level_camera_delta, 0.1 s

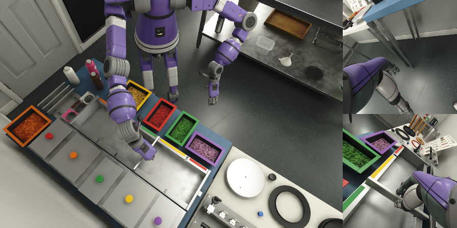R -87 953 268, -16 98 7, 81 17 -56, 2, tips 15 38 125, 25 55 125, 6 55 125, -10 44 55. L 282 1144 715, -5 97 24, -18 -25 95, 96, tips 15 12 123, 21 -106 124, 4 -106 125, -13 -107 122. Base. Camera 1894, 3 89 45, 100 -3 0

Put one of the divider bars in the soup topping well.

R503502500501500499498t503524490i497488495m499489494r500500500 L500500500 B500500500
